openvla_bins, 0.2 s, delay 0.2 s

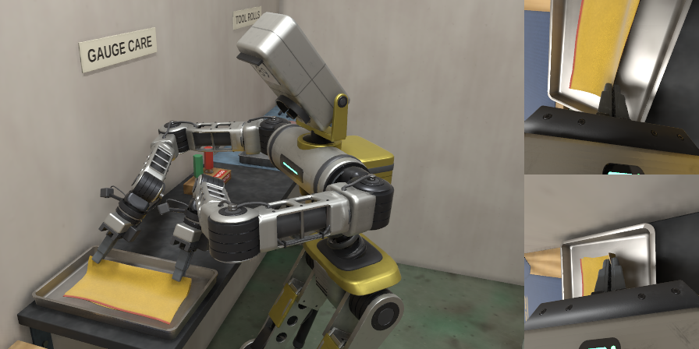R -394 200 1191, -57 82 6, 13 1 99, 2. L -190 230 1127, -33 94 6, 29 4 96, 2. Base. Camera 1553, 1 -92 -39

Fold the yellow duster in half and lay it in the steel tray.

128 128 128 128 128 128 9 128 128 128 128 128 128 12 128 128 128
